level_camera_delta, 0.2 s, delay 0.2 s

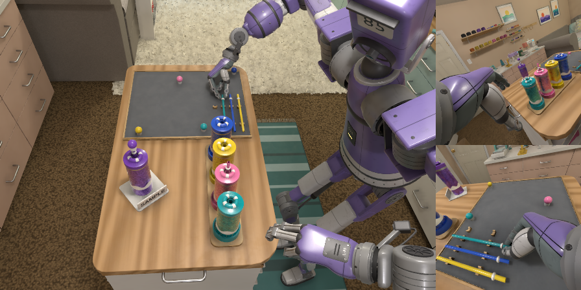R 55 825 939, 25 74 -63, -96 28 -6, 0, tips 15 36 125, 16 56 126, 6 44 74, -10 41 66. L 183 625 270, -29 91 30, 89 37 -27, 85, tips 15 4 124, 24 -97 125, 7 -97 125, -10 -40 66. Base. Camera 849, 4 76 64, 100 -5 0

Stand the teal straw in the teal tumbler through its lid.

R500483499t500504498i500497498m500500495r500500496 L500500500t500500500i500500500m500500500r500500500 B500500500
